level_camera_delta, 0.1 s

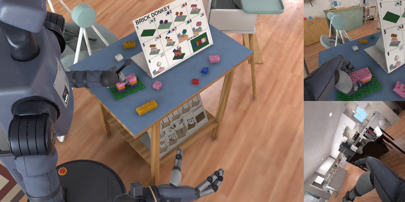R 117 782 434, 51 -7 86, 86 5 -51, 96, tips 15 -12 123, 21 106 124, 4 106 125, -13 107 122, -28 104 102. L -138 1157 1092, 45 86 25, 50 -1 -87, 20, tips 16 -21 124, 15 -67 125, 7 -45 63, -10 -42 56, -22 -42 51. Base. Camera 1936, -1 77 64, 100 1 0

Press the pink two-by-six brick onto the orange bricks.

R500500500 L500500500500500500508t499507500i500491500m500501505r500501504l501501500 B500500500
